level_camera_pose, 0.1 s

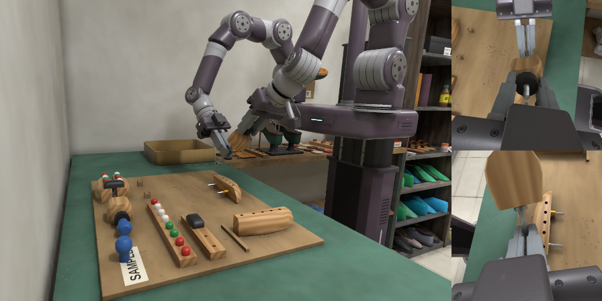R 9 173 858, 46 70 -55, -76 -1 -65, 7. L 65 94 792, -46 70 54, 85 18 50, 31. Base. Camera 298, 1 19 98, 100 -3 0
R502543465546570445424499435007 L516524448454570554585518550031 B500500500

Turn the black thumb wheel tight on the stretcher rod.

R502543464546570446424500435000 L516524448454570554585518550043
